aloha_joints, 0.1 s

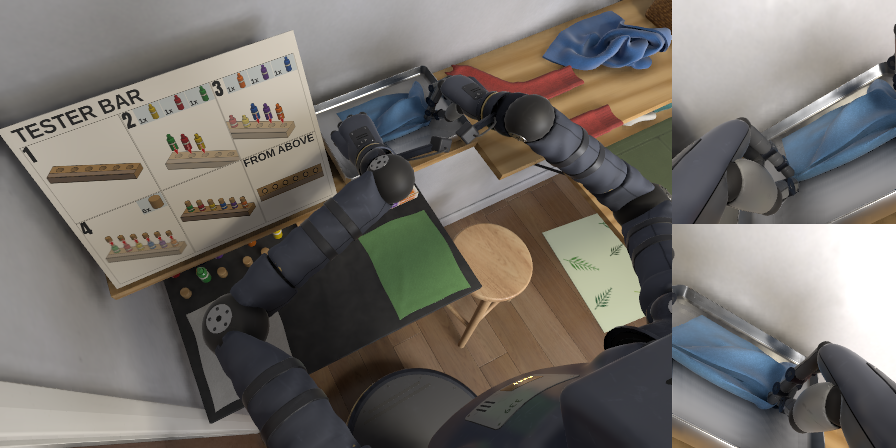R joints 46 45 -32 115 33 -75 46, 612 -223 396, 35 15 -93, 94 -3 35, 0, tips 12 49 121, 24 47 124, 6 61 124, -10 43 56, -22 42 51. L joints 76 14 -73 98 24 -81 77, 618 -60 396, 33 -17 -93, -94 3 -34, 0, tips 16 -38 124, 17 -53 125, 7 -45 63, -10 -43 56, -22 -42 51. Torso joints 819. Base. Camera 200 219 1085, 38 -20 -90, -47 -88 0
[1.319, 0.240, -1.277, 1.706, 0.422, -1.422, 1.337, 0.00, 0.016, -0.038, 0.124, 0.017, -0.053, 0.125, 0.007, -0.045, 0.063, -0.010, -0.043, 0.056, -0.022, -0.042, 0.051, 0.796, 0.785, -0.558, 2.003, 0.583, -1.303, 0.806, 0.00, 0.012, 0.049, 0.121, 0.024, 0.047, 0.124, 0.006, 0.061, 0.124, -0.010, 0.043, 0.056, -0.022, 0.042, 0.051, 0.819, 0.000, 0.000, 0.000]

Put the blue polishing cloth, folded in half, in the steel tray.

[1.310, 0.244, -1.281, 1.723, 0.414, -1.432, 1.344, 0.00, 0.020, -0.074, 0.105, 0.024, -0.017, 0.103, 0.007, -0.045, 0.063, -0.010, -0.043, 0.056, -0.022, -0.042, 0.051, 0.778, 0.795, -0.554, 2.021, 0.581, -1.301, 0.813, 0.00, 0.020, 0.077, 0.104, 0.018, 0.031, 0.116, 0.005, 0.046, 0.116, -0.010, 0.043, 0.056, -0.021, 0.041, 0.052, 0.819, 0.000, 0.000, 0.000]
